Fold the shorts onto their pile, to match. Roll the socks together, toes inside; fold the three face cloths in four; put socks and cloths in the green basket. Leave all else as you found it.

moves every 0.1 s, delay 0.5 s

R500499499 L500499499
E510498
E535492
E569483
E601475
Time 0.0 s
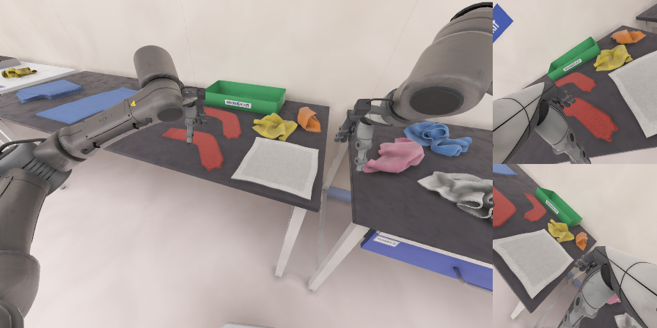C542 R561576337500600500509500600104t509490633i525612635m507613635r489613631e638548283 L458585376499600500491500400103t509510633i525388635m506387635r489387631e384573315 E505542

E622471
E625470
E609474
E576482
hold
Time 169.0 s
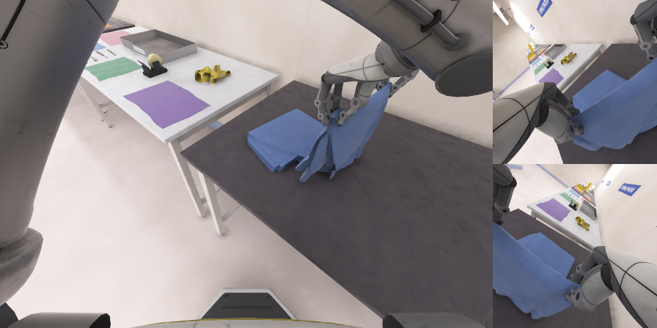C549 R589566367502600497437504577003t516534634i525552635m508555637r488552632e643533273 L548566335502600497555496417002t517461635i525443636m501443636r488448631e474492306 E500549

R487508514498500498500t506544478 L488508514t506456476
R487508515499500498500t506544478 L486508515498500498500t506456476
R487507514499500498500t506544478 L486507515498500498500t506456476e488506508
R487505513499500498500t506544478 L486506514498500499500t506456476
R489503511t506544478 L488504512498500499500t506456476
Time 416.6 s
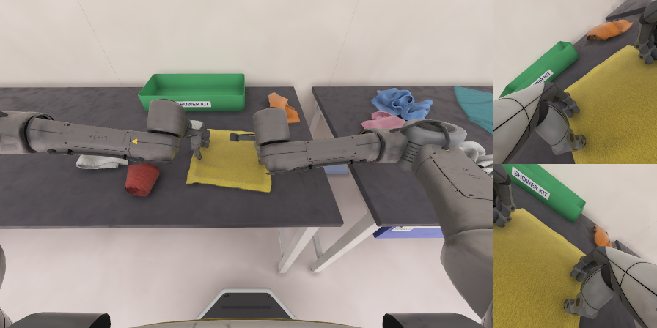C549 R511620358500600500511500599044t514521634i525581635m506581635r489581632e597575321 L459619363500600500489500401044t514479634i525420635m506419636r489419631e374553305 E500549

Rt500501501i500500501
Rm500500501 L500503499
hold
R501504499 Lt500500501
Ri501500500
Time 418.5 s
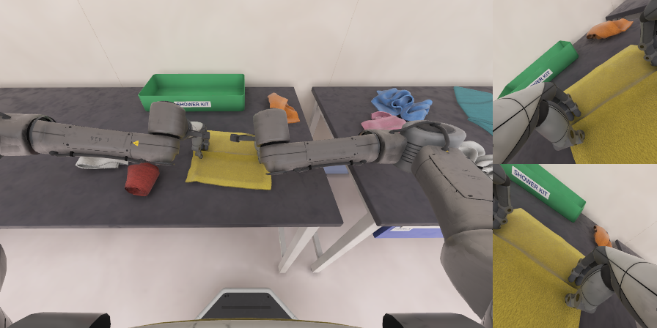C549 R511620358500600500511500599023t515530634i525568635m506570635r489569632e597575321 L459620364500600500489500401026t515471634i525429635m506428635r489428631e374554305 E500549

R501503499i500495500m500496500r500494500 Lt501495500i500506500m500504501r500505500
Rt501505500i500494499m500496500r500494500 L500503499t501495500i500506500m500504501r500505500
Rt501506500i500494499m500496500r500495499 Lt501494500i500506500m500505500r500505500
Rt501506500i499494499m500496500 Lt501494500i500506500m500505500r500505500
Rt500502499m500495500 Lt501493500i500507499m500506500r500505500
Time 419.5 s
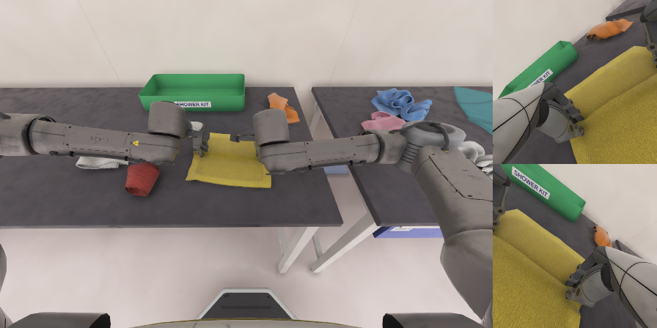C549 R511620358500600500511500599002t516538636i526555636m507557636r489552631e597575321 L459620364500600500489500401005t516463636i526443636m506440636r489445631e374554305 E500549

Rt507547475i494476487m499488493 Lt507452474
Rt507547475 Lt507453474
Rt506545476 L500503499t507453474
Rt506545476 Lt507453474
Rt506545476 Lt507453474i493526486
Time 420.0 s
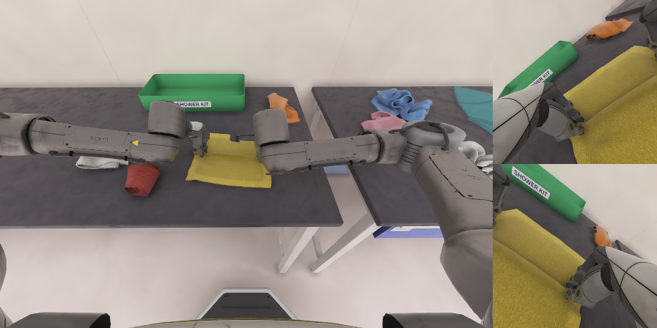C549 R511620358500600500511500599000t516537635i522553635m506554635r489551631e597575321 L459620364500600500489500401000t517461636i526445636m506443635r489448632e374554305 E500549

Rt506545476 Lt507453474
Rt506545476 Lt507453474
Rt506545476 Lt507454474
Rt506545476 Lt507454474
Rt506545476 Lt507454474
Rt506545476 Lt507454474
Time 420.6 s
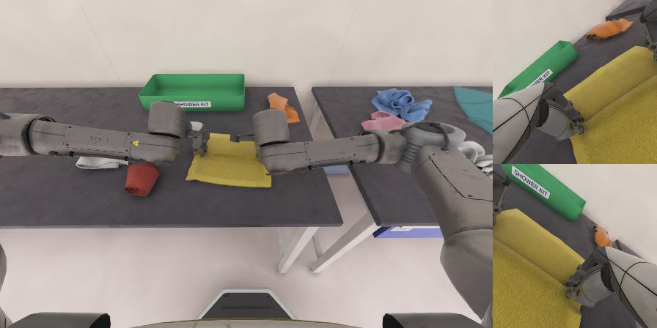C549 R511620358500600500512500599000t517539635i525553635m509554635r489551631e597575321 L459620364500600500489500401000t517460635i525445636m507444635r489448631e374554305 E500549

Rt506545476 Lt507454474
Rt506545476 Lt507454474
Rt506545476 Lt507454474
Rt506545476 Lt507454474
Rt506545476 Lt507454474
Rt506545476 Lt507454474
Rt506545476 Lt507454474
Rt506545476 Lt507454474
Rt506545476 Lt507454474
Rt506545476 Lt507454474
Rt506545476 Lt507454474
Rt506545476 Lt507454474
Rt506545476 Lt507454474
Rt506545476 Lt507454474
Rt506545476 Lt507454474
R501497499t506545476 L500498499t507454474
R501487499500499500500t506545476 L500488499t507454474
R500475500500498500500t506545476 L500475498t507454474
R499463499500498500500t506545476 L499462496501499500500t507454474
R499457498500497499500t506545476 L497457494501498501500t507454474
R498456499500496499500t506545476e499471505 L496456494500496501500t507454474e499471496
R497460501500495500500t506545476e500472504 L496460493499495500500t507454474i492527486e498472495
R496463501500495500500t506545476 L495463492500495500500t507454474e499475494
R495469500500495500500t506545476 L495469492500496500500t507454474
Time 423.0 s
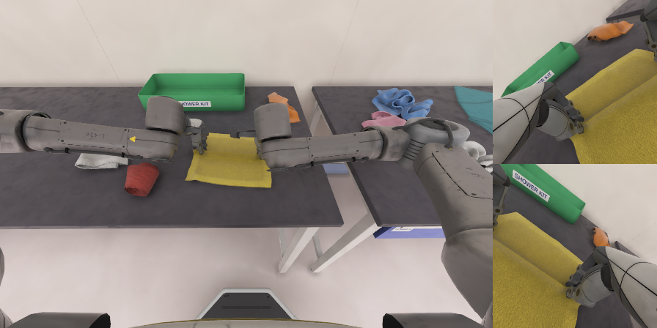C549 R511616358500600500510500599000t517539635i525553635m509554635r489551631e597573321 L459616363500600500489500401000t517460635i526445636m507443635r489449631e373551304 E500549

R496476500500496500500t506545476 L495476493500497501500t507454474
R497485500t506545476 L497485495500498501500t507454474
Rt506545476 Lt507454474
Rt506545476 L501498499t507454474
Rt506545476 Lt507454474
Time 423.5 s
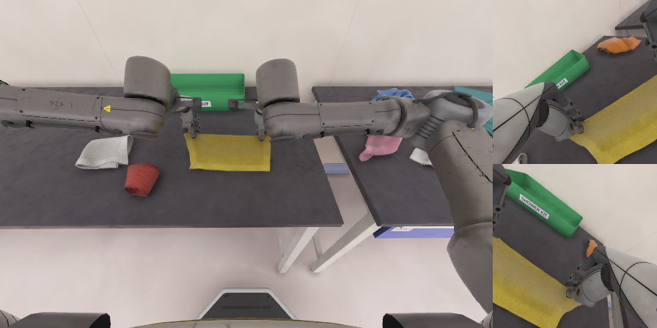C549 R509595358500600500503500600000t517540635i525553635m509554635r489551631e597559324 L457595360500600500496500400000t517459635i526445636m507443635r489449631e372537301 E500549

R501499499t506545475 Lt507454474
Rt506545475 L500499499t507454474
Rt506545475 Lt507454474
Rt506545475 Lt507454474
Rt506545475 Lt507454474
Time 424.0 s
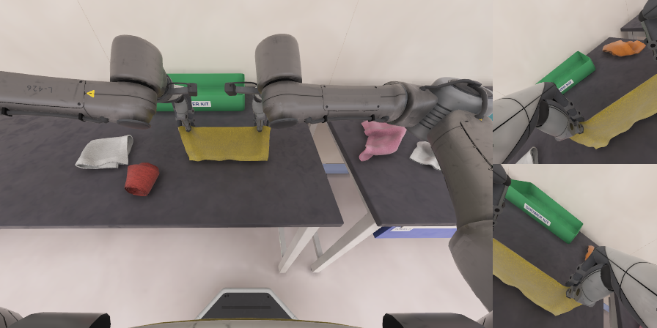C549 R508588358500600500500500600000t517540635i525553636m509555635r489551631e596555324 L455588358500600500499500400000t517459635i526445636m507443635r489449631e371533299 E500549

Rt506545475 L500499498t507454474
Rt506545475 Lt507454474
Rt506545475 Lt507454474
Rt506545475 Lt507454474
Rt506545475 Lt507454474
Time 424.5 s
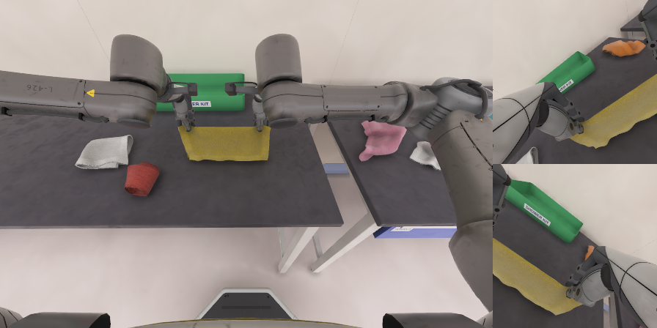C549 R508588358500600500500500600000t517540635i525553636m509555635r489551631e596555324 L455588358500600500499500400000t517459635i526445636m507443635r489449631e371533299 E500549

Rt506545475 Lt507454474
Rt506545475 Lt507454474
Rt506545475 Lt507454474
Rt506545475 Lt507454474
Rt506545475 Lt507454474
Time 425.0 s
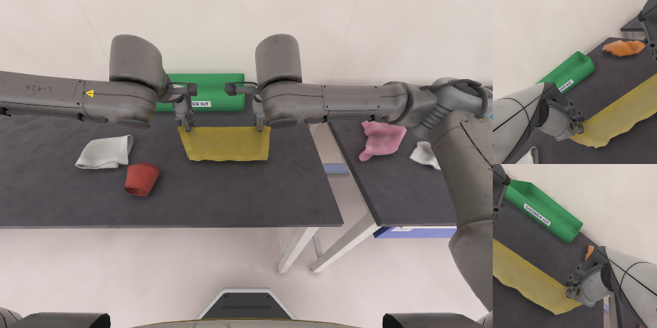C549 R508588358500600500500500600000t517540635i525553636m509555635r489551631e596555324 L455588358500600500499500400000t517459635i526445636m507443635r489449631e371533299 E500549

Rt506545475 Lt507454474
Rt506545475 Lt507454474
R501501500t506545475 L500501501499500500500t507454474
R501507504497500500500t506545475 L500507505497500500500t507454474
R501515509495500500500t506545475 L501514509495500500500t507454474
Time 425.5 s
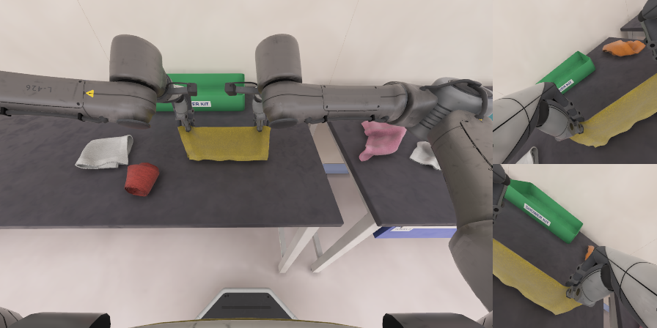C549 R508588358500600500500500600000t517540635i525553636m509555635r489551631e596555324 L455588358500600500499500400000t517459635i526445636m507443635r489449631e371533299 E500549

R501520515493499500500t506545475 L501520515493499500500t507454474
R501523519492500501500t506545476 L501523519492499500500t507454474
R502523522492500501500t506545476 L500523521492500500500t507454474
R501523523493500500500t506545475 L500522522492500500500t507454474
R501522523493500500500t506545475 L500521523493500500500t507454474
R501521524493500500500t506545475 L500520524493500500500t507454474
R501520525493500500500t506545475 L501520525493500500500t507454474e518510516
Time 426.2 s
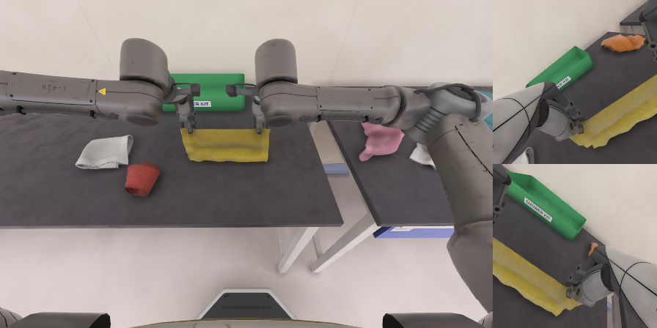C549 R508592361501600495500505600000t517540635i525553636m509555635r489551631e595558325 L455592361500600495500495400000t517460635i526445636m507443635r489449631e373535302 E500549

R501520525492500500500t506545475 L501520525493500500500t507454474e521509517
R501520525491500501500t506545476 L501519525492500500500t507454474
R501519525491500501500t506545476 L500518525492500500500t507454474
R501517524492500500500t506545476 L500517524492500500500t507454474
R501515521493500500500t506545475 L500515521493500500500t507454474
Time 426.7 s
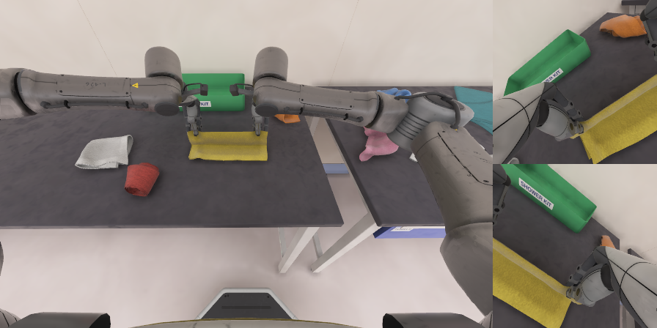C549 R508605374500598479500521598000t517540635i525553636m509555635r489551631e591563325 L455605374500598478500478402000t517460635i526445636m507444635r489449631e380541309 E500549

R501511516495500500500t506545475 L500510516495500500500t507454474
R501507511497500500500t506545475 L501506510497500500500t507454474
Rt506545475 L500502504t507454474
R501500500500500500500t506545475 L500500500500500501500t507454474
Rt506545475 Lt507454474
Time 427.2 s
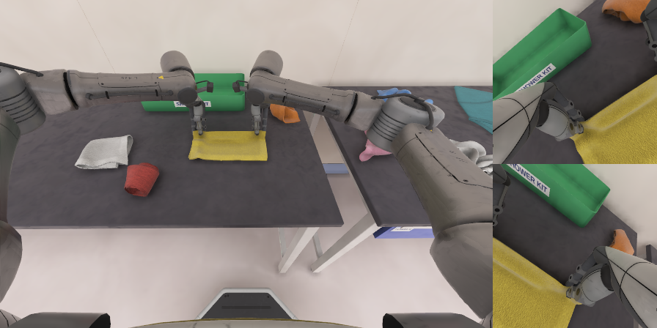C549 R508616386500593463500537593000t517540635i525553636m509555635r489551631e581565328 L455616386500593463500463407000t517460635i526445636m507444635r489449631e391546318 E500549

R501499499t506545475 Lt507454474
Rt506543477i493476487r500501501 Lt506455476i492524488r500499500
R501498500t503528487i497489494m498497497r500508501 L500497500t503471487i496512494m499503497r500492501
R501498501t499501497i500509500m498512500r500518501 L500496500t499499497i499491500m499489499r500482501
R501498501t498486500i500515500m498519501r500521500 L501496501t498515499i500481501m499483500r500478500
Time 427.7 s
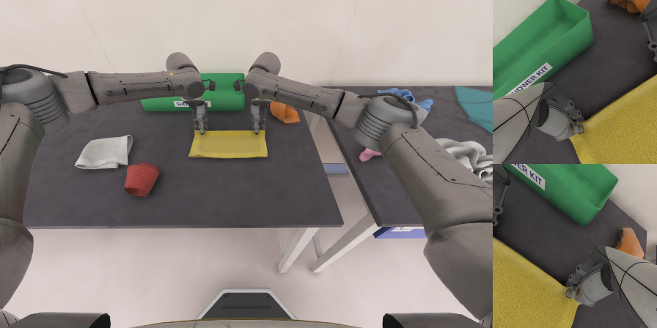C549 R508619391500591458500542591000t517540635i525553636m509555635r489551631e576566329 L455619391501590457500457410000t517460635i526446636m507444635r489449631e397549321 E500549

R501498501t497483500i499522500m498519501 L501498502t497518499i499479499m500483500
R500497502t497484501i498518499r500509499 L501498503i498483499m500488501r500491499
R500497503t499494500i499509500m499504500e493497502 L501498503t499506500i499494499m500496500
R500498505t500499500i500502500e492496502 L500498504
R501499506t500501500i501498500m500499500r500501500 L500499506t500499500i500502500
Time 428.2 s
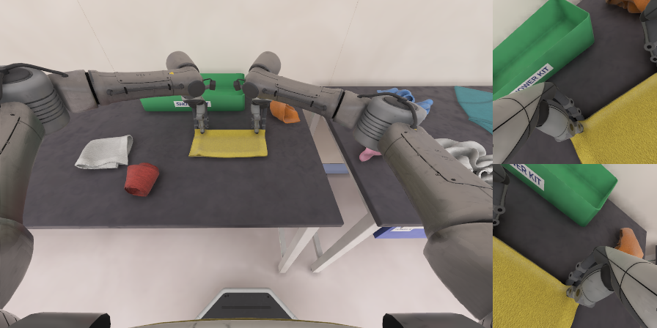C549 R508619392500591458500542591000t517541634i526556636m508558634r489559632e575566329 L455619391500591458500458409001t517458635i527443636m507440635r489441632e397549321 E500549

R500500507 L501499507
R501499508i500499500 L501499508t500499500
R501498509 L500498509
R501497509 L500497509501500500500
R500495509502500500500 L501495509502500500500
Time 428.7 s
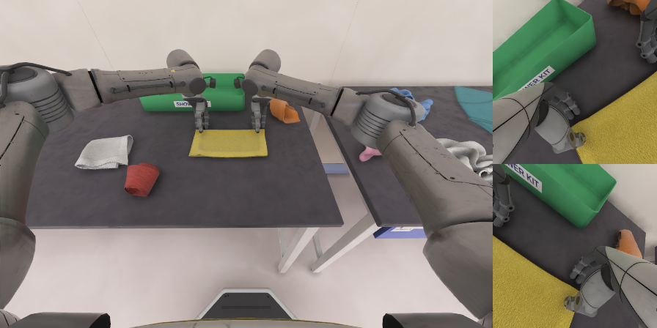C549 R508618394500591458500542591036t514525634i524577635m506576635r489576631e574565330 L455618393500591457500457409036t514476634i525423635m506424635r489424631e399549322 E500549

R500492508503500500500 L501492508503500500500
R501485506506500500500 L500485506506500500500e501491500
R501477503509500500500 L500477503509500500500e493487496
R501470499511500500500 L501469500511500500500
R500470497511500500500 L501471497511500500500
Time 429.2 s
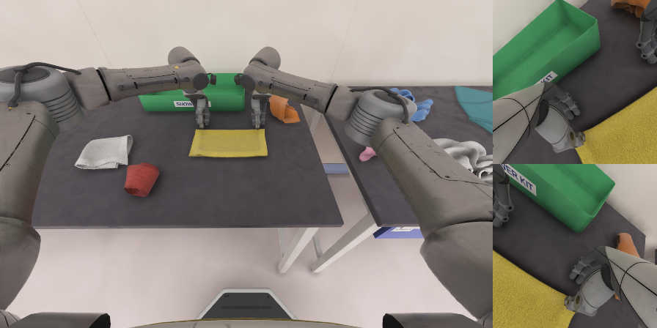C549 R508618399500591458500542591034t514525634i525576635m506576635r489576631e570564330 L455618399500591458500458409034t514474634i525424635m506424635r489424631e402549323 E500549

R500482498e507492498 L501482498
hold
hold
hold
hold
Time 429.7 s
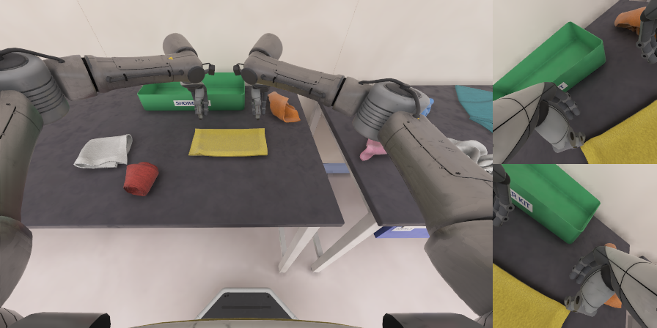C549 R508607402500596471500529596034t514525634i525576635m506576635r489576631e573559330 L455607402500596471500471404034t515474634i525424635m506424635r489424631e400543322 E500549

hold
R501498498 L500497497
R501498498
hold
L501499499
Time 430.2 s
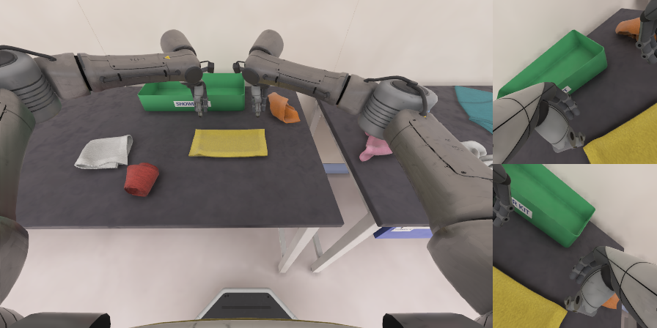C549 R508605402500597474500526597034t514525634i525576635m506576635r489576631e575558330 L455605402500597474500474403034t515474634i525424635m506424635r489424631e397542320 E500549

hold
Rt500499500i500501500m500501500r500501500 Lt500502500i500498500m500499500r500498500
R501498495501498501500t499496500i500505500m500505500r500505500 L500498497501503500500t499505500i500495500m500495500r500494500
R502497489502494501500t499492500i500508500m500508500r500508500 L500497495502508499500t499508500i500492500m500492500r500491500
R504496482502489501500t499492500i500509500m500509500r500509500 L500495492502513499500t499508500i500492500m500492500r500492500
R504495478503486502500t499494500 L500494490502516498500
R504495477503485502500 L500495489503518498500
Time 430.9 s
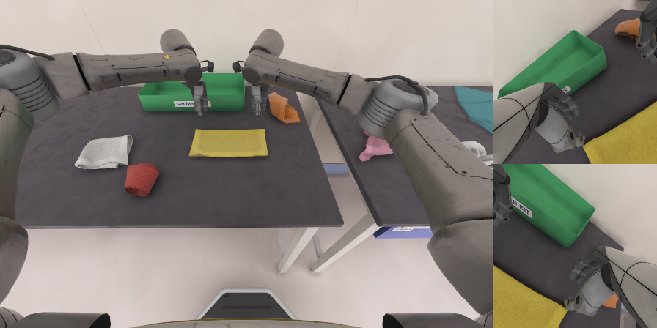C549 R508605402500597474500526597034t514525634i525576635m506576635r489576631e575558330 L455605402500597474500474403034t515474634i525424635m506424635r489424631e397542321 E500549

R504496477502484502500 L499496490503519498500m500499500
R503496478502484502500 L500496491503519498500
R503497479502484502500 L499496491503518498500
R502497479503484502500 L500497491503518498500
R502497480503484502500 L500497491502518498500
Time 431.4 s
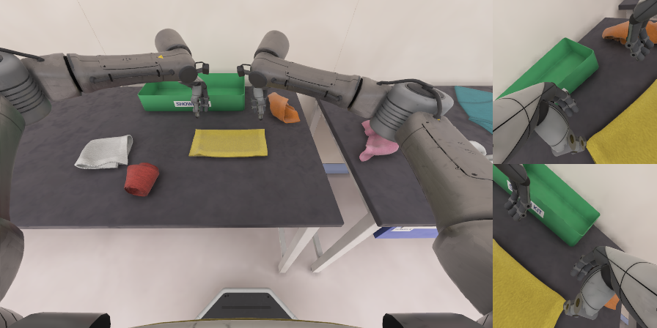C549 R509604396502597478486523596051t513517634i525585635m506585635r489585631e583559328 L455604399497597477484476404051t513483634i525415635m506415635r489415631e393542318 E500549

R502498481502484502500 L500498491502518498500
R502498482502484502500 L500497492503519498500
R501498482502484502500e513500493 L500498492503519498500e497503498
R501498482503484502500 L500498492502518498500e499502500
R501498483503484502500 L500499492502518498500e499505500
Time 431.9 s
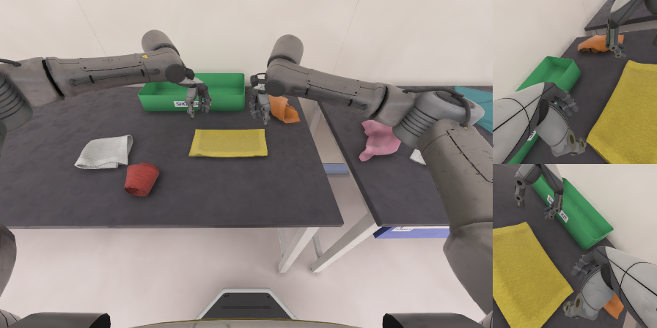C549 R511602385505599484458517589053t513516634i525586635m506586635r489586631e595561324 L454602395494599484452483414053t513484634i525415635m506414635r489414631e386543314 E500549

R501500484502484501500 L500499492503519498500e499507500
R501500486502485501500 L500499493503519498500e500506500
R500499486503485502500 L500499494502518498500
R499499486502484502500 L501499494502517498500
R499499487502482502500 L502499494502516498500
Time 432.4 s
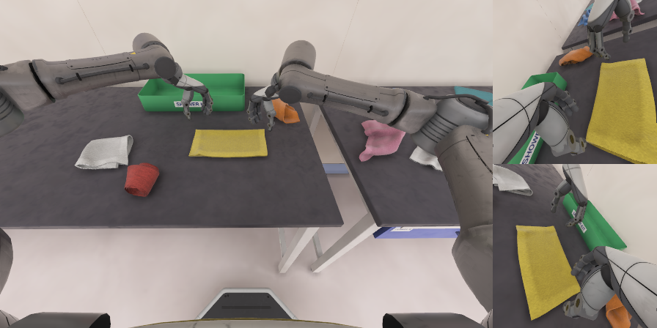C549 R511602377505599491434510574053t513516634i525586635m506586635r489586631e603562320 L454602392493599491426489434053t513484634i525415635m506414635r489414631e383544312 E500549

R495501488501482502500 L504501495501515498500
R491502489500482502500 L508502495500513498500
R486503490500481502500 L513504495500512498500
R482504490500481502500 L515504496500512498500
R481505491500483502500 L516504496500512499500
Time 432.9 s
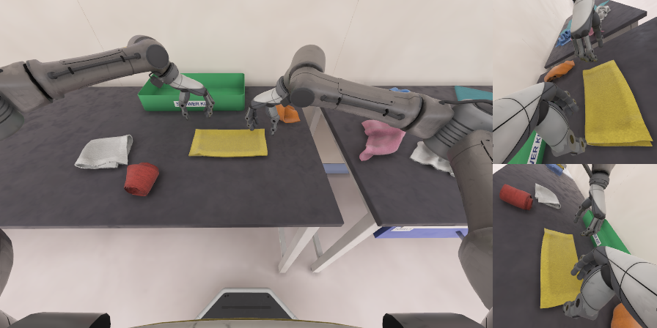C549 R511601370505600497417505555053t513516634i525586635m506586635r489586631e608562317 L454601389494600497409494459053t513484634i525415635m506414635r489414631e382547311 E500549

R482505492500484502500 L516504497500511499500
R485503494501487501500 L514503497500509499500
R488502496501490501500 L510502497500506499500
R493501497 L506501498500503499500
R498500498500498500500 L502500499500501500500
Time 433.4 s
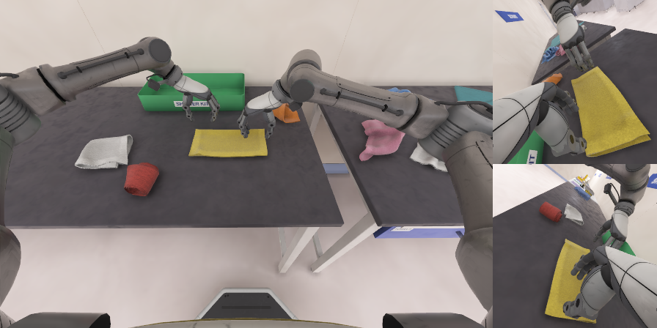C549 R506603364502600500402502521053t513516634i525586635m506586635r489586631e605564318 L459603387498600500401498485053t513484634i525415635m506414635r489414631e385551314 E500549

hold
hold
hold
R500499499
hold
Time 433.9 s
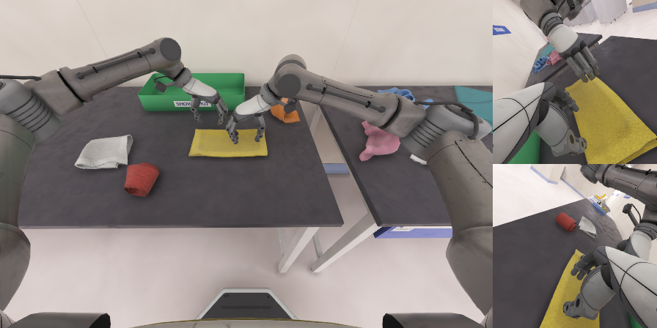C549 R498605362499600501400499501053t513516634i525586635m506586635r489586631e599566321 L465605386500600500400500499053t513484634i525415635m506414635r489414631e390553317 E500549

R500500499 L501500499
R500500500
hold
L500499499
hold
R497499499 L503499499
R487501499 L513501499e509500505
R477504499 L523504498e516502509
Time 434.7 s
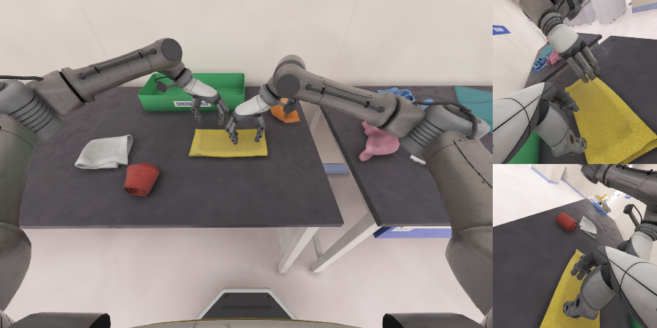C549 R498606362500600501400500500053t513516634i525586635m506586635r489586631e599566321 L465605386500600500400500499053t513484634i525415635m506414635r489414631e391554318 E500549

R471509500499500500500 L530509498e519506510
R471514500 L530515498500501499500e519510509
R476519500 L524519498
R484519500 L517519498
R491518499 L510517498501500500500
R495514499 L506514498
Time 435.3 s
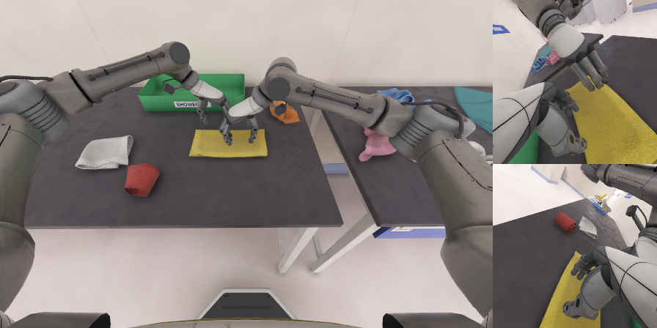C549 R492608362500600500400500500053t513516634i525586635m506586635r489586631e595568323 L472608386500600500400500499053t513484634i525415635m506414635r489414631e393555319 E500549

R498507499
L501502498
hold
hold
R500500499 L500500499
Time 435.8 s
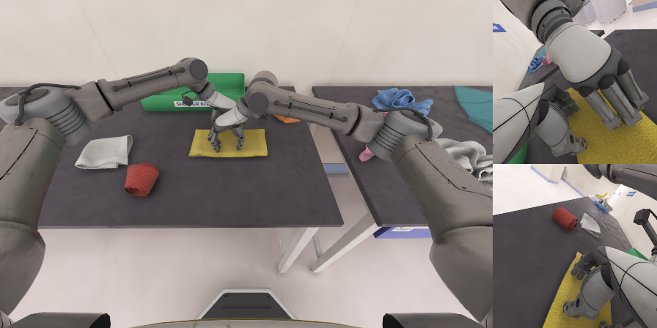C549 R482617363500600499400500500053t513516634i525586635m506586635r489586631e585572326 L481616386500600500400500500053t513484634i525415635m506414635r489414631e400559322 E500549

R500501499 L500501499
R500503499 L500503499
R501503499 L501504499
R501503499 L501504499
R501503499 L500504499
R500503499 L500504499
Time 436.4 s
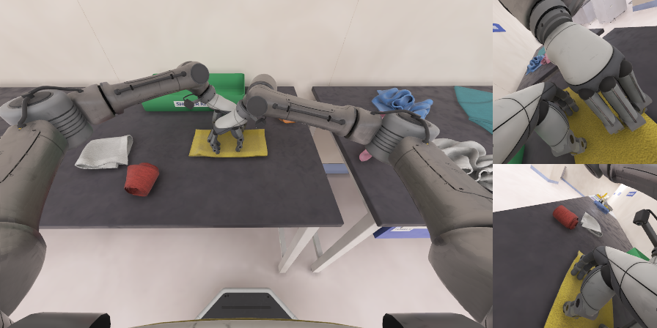C549 R482618363500600500400500500053t513516634i525586635m506586635r489586631e585573326 L482618386500600500400500500053t513484634i525415635m506414635r489414631e400560322 E500549

Lr500499500
R501503499 Lm500499501
R501503499m501500500
hold
Li500499501
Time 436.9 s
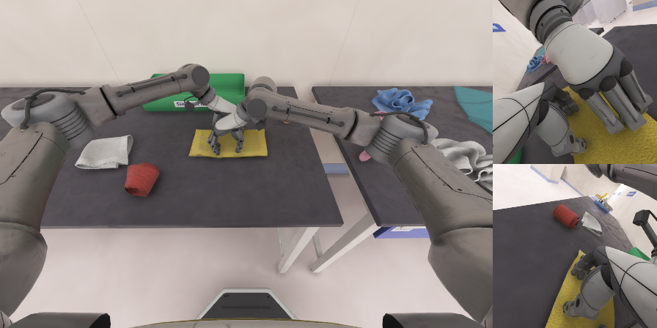C549 R482619363500600500400500500053t513516634i525586635m506586635r489586631e585574325 L482620386500600501400500500053t513484634i525415635m506415635r489414631e400561322 E500549

hold
Rt500499500 Lt500500501m501498501
Rm500500501 Li501498500
Rt500502500i500498500m500498500r500498500 Lt500497501i500503500m500502501r500502500
R500503499t501505500i500495500m500495500r500495500 Lt501495500i500506500m500505500r500505500
hold
Ri500495500m500495500r500495500 Lt501494500i500506500m500505500r500505500
R501504499t501504500i500495500m500496500r500495500 L499503499t501494499i500507499m500505500r500505500
Rt501504500m500496500r500495500 Lr500505500
R501503499i500495500m500496500r500495500 Lt501494499i500506499m500505500r500505500
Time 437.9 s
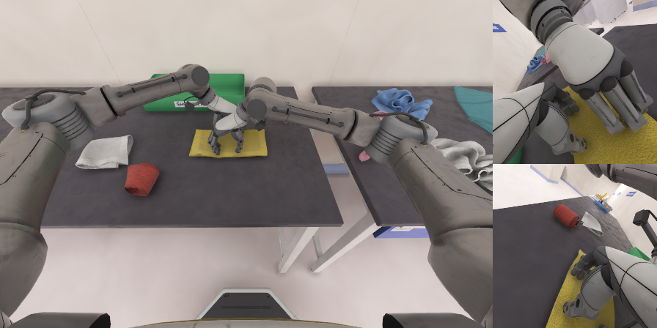C549 R482620363499600500400499500053t513516634i525585635m507585635r489585631e585575326 L482620387501600501400501500051t513484635i525416636m507416635r489414631e400562323 E500549

Rt501505500i500495500m500496500r500495500 Lt501496500i500504500m500504500r500505500
Rm500496501r500495500 Li500504500m500504500r500505500
Rt501505500i500495500m500496501r500495500 L499503499t500497500i500504500m500504500r500505500
Rt501505500i500495500m500496500r500495500 Lt501496500i500504500r500505500
Rt501505500i500495500m500495500r500495500 Li500504500m500504501r500505500
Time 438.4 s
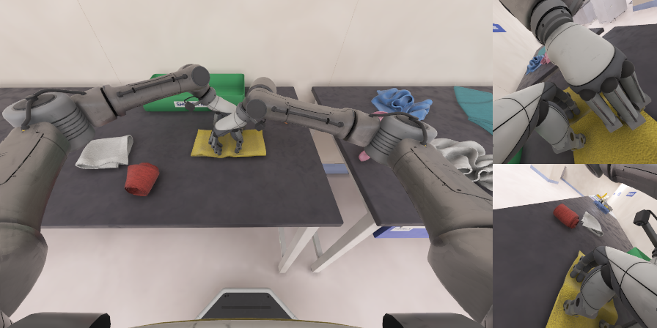C549 R481620363499600500400499500043t513519634i525579635m507579635r489577631e584575326 L482620386501600501400501500037t514477634i525424635m507423635r489422631e400562323 E500549

Rt501505500i500495500m500495500r500495500 Lt501496500i500504500r500505500
Rt501505500i500495500r500495500 Lt501496500i500505500m500504501r500505500
Rt501506500i500495500m500496500r500495500 Lt501495500i499505500m500505500r500505500
Rt501506500i500495500m500496500r500495500 Lt501495500i499505500m500505500r500505500
Rt501506500i500495500m500496500r500495500 Lt501495500i499506500m500505500r500505500
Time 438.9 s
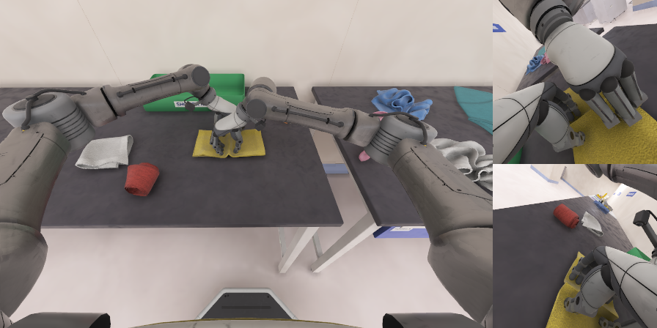C549 R481620363499600500400499500033t514523634i525572635m507573635r489570631e584575326 L482620386501600501400501500028t515473634i525428635m507429634r489430631e400562323 E500549

Rt501507500i500495500m500496500r500495500 Lt501494500i500506500m500505500r500505500
Rt501507500i500495500m500496501r500494500 Lt501494500i500507500m500505500r500505500
Rt501508500i500494500m500496501r500494500 Lt501495499i500508499m500506499r500505500
Rt501503499i500493499m500495500r500493499 Lt500498499i500509499m500507499r500506500
Ri500492499m500494499r500493499 Lt501494499i499505498m500502499r500504500
